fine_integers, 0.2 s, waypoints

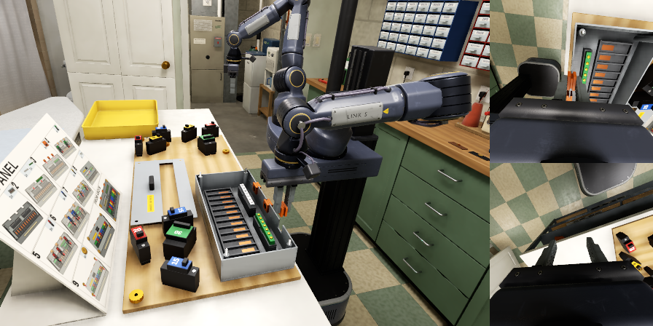R 256 -398 183, -1 0 -100, 27 96 0, 58. L 341 459 115, 0 -1 -100, 100 1 0, 15. Base. Camera 613 1008 532, -27 -85 -45, -96 27 6
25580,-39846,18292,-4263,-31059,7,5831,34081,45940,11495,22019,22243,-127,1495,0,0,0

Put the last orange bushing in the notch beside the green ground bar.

25585,-39873,18282,-4262,-31056,-13,5831,34099,46673,10319,21977,22423,-11,0,1,0,2
